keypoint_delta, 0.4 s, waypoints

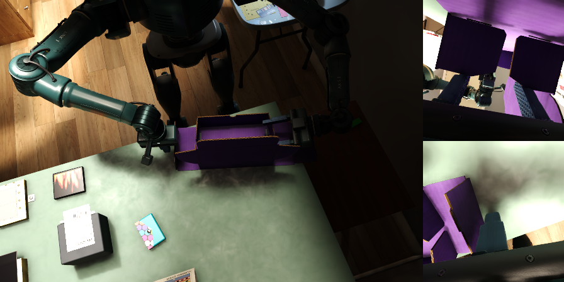R -194 917 367, 6 100 1, -100 6 -3, 0. L 123 885 394, -95 30 -3, 4 2 -100, 65. Base. Camera 1259, -5 92 39, 100 6 0

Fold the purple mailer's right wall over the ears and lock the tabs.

R501503499506500499497501499 L500509499501503495500500504 B500500500
